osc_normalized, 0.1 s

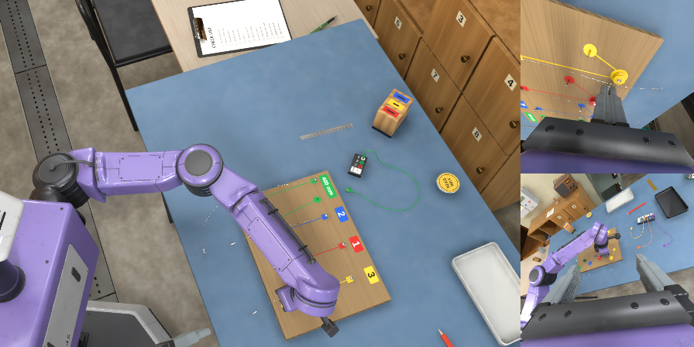R 430 -125 1242, 61 52 -60, 40 -85 -34, 94. L 564 114 901, -18 30 -94, -86 -50 1, 2. Camera 497 -283 2142, -2 49 -87, 100 8 2

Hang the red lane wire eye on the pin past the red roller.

[0.000, 0.000, 0.000, 0.000, 0.000, 0.000, -1.00, 0.035, 0.020, -0.006, -0.017, -0.026, 0.161, 1.00]
